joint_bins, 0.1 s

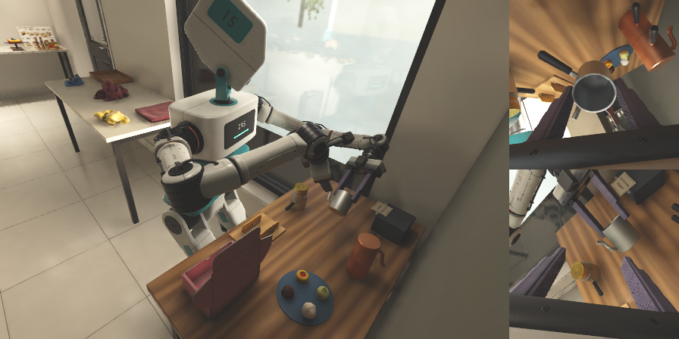R joints 104 41 -86 100 -61 60 30, 478 -9 276, 11 68 -73, 49 -67 -56, 90. L joints 66 25 -43 57 -72 95 -99, 554 81 159, -19 -81 -55, 84 -42 34, 65. Torso joints 316. Base. Camera 588 -725 715, -39 75 -54, 87 49 6

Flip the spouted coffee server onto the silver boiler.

121 137 136 126 136 128 107 180 123 127 134 127 135 128 118 110 128 128 128 128
